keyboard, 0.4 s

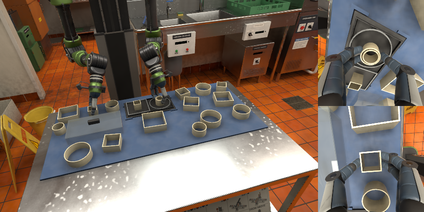R -367 587 801, -33 94 -9, -27 0 96, 40, tips 0 -29 145, 12 28 146, -12 28 146. L -30 580 851, 0 100 0, 55 0 -83, 37, tips 0 27 146, 12 -27 147, -12 -27 147. Base. Camera 626, -3 59 80, 100 6 0

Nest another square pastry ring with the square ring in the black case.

R> d7 r26 x15 L> r6 z7 thumb 0 8 1 index 0 -7 1 middle 0 -7 1
